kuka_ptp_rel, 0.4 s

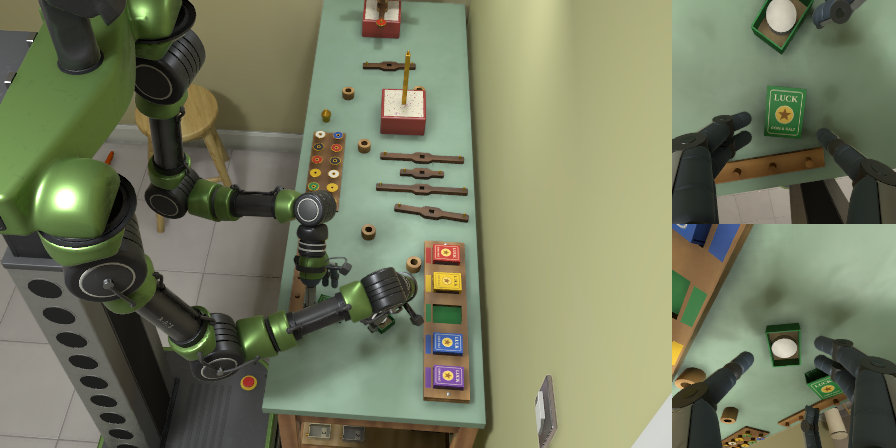R joints -23 14 88 27 -69 160, 525 47 811, -17 17 -97, -70 -71 0, 66, tips 0 -42 145, 12 41 147, -12 41 147. L joints -13 -14 119 40 -95 92, 382 79 812, 17 -4 -98, -26 -97 0, 71, tips 0 45 145, 12 -43 147, -12 -43 147. Torso joints 610. Base. Camera 485 -885 2259, -5 63 -77, 100 7 0

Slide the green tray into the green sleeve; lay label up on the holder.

R: PTP_REL {A1 0.06, A2 -0.24, A3 -2.99, A4 0.64, A5 2.85, A6 -1.66}
R: GRIP(55.8)
R: SET_thumb({thumb_x 0.0, thumb_y 5.2, thumb_z -0.8})
R: SET_index({index_x 0.0, index_y -4.1, index_z 0.0})
R: SET_middle({middle_x 0.0, middle_y -4.1, middle_z 0.0})
L: PTP_REL {A1 0.05, A2 -0.42, A3 -2.68, A4 -0.13, A5 2.34, A6 -2.05}
L: GRIP(60.7)
L: SET_thumb({thumb_x 0.0, thumb_y -4.8, thumb_z 0.1})
L: SET_index({index_x 0.0, index_y 5.4, index_z 0.0})
L: SET_middle({middle_x 0.0, middle_y 5.4, middle_z 0.0})
